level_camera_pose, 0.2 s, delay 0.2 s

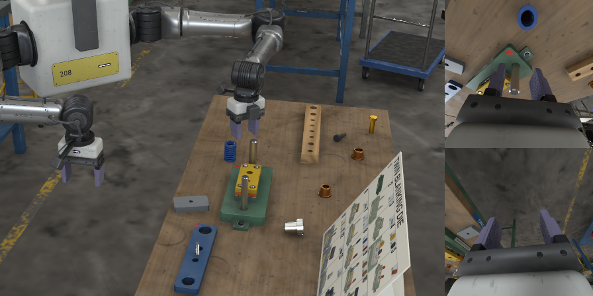R -319 866 1394, 0 100 0, -99 0 17, 72. L 87 871 1669, 0 100 0, 86 0 51, 46. Base. Camera 1003, 1 49 87, 100 -3 0
R420717599500600500401500517072 L522718667500600500586500551046 B500500500

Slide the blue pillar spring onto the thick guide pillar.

L513727682500600500593500537052
